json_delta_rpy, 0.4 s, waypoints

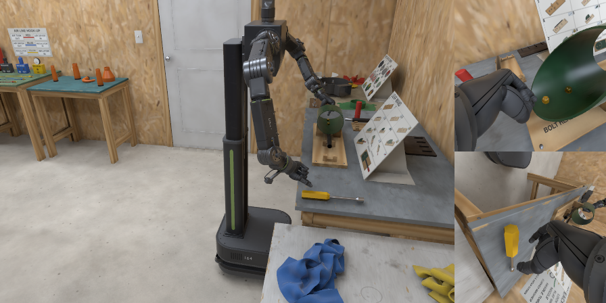R 294 -576 945, 86 -15 -49, -5 93 -37, 30, tips 12 10 105, 13 68 105, 5 37 63, -8 34 56, -18 33 50. L 378 158 966, 1 -50 -87, -100 3 -3, 0, tips 17 -37 68, 15 -40 104, 5 -36 63, -9 -34 55, -19 -32 50. Base. Camera 270 -1672 1595, -23 87 -43, 97 24 -3

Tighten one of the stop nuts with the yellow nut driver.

{"right": {"position": {"x": -0.8, "y": 0.7, "z": -4.7}, "rotation": {"roll": -0.2, "pitch": 0.1, "yaw": -0.2}, "grip": 0.37, "index": {"index_x": 0.0, "index_y": 0.2, "index_z": 0.0}, "middle": {"middle_x": -0.1, "middle_y": 0.3, "middle_z": 0.1}, "ring": {"ring_x": -0.1, "ring_y": -0.2, "ring_z": 0.2}, "little": {"little_x": 0.5, "little_y": 0.1, "little_z": 0.6}}, "left": {"position": {"x": -0.2, "y": 0.9, "z": -0.1}, "rotation": {"roll": -0.5, "pitch": 0.1, "yaw": 0.0}, "thumb": {"thumb_x": 0.0, "thumb_y": -0.1, "thumb_z": 0.1}, "index": {"index_x": -0.1, "index_y": 0.1, "index_z": 0.6}, "middle": {"middle_x": 0.0, "middle_y": 0.4, "middle_z": 0.4}, "ring": {"ring_x": 0.0, "ring_y": 0.0, "ring_z": -0.1}, "little": {"little_x": 0.0, "little_y": 0.0, "little_z": -0.1}}, "base": {"forward": -0.8, "left": 0.6, "turn_left": 0.0}}
